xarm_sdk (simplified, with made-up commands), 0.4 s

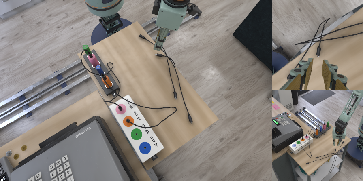R 704 -28 106, -9 -9 -99, 71 -71 0, 27. Camera 1031 -327 705, -30 14 -94, 54 84 -4
arm.set_servo_cartesian([704.2, -28.2, 105.9, -179.9, 7.4, 44.8])
arm.set_gripper_position(129)

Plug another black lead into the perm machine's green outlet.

arm.set_servo_cartesian([718.6, -13.7, 57.4, -180.0, 7.2, 44.3])
arm.set_gripper_position(110)
